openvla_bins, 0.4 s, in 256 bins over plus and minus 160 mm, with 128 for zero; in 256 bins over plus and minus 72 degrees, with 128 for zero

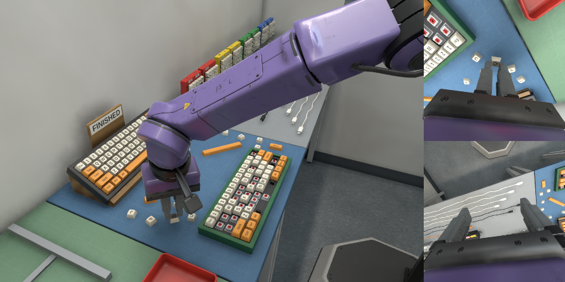R 376 -343 819, 0 83 56, -54 47 -69, 94. L -77 134 606, -6 72 69, -96 16 -24, 14. Camera 1320, 0 -83 -56

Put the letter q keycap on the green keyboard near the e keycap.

128 128 128 128 128 128 255 152 122 123 128 56 79 30
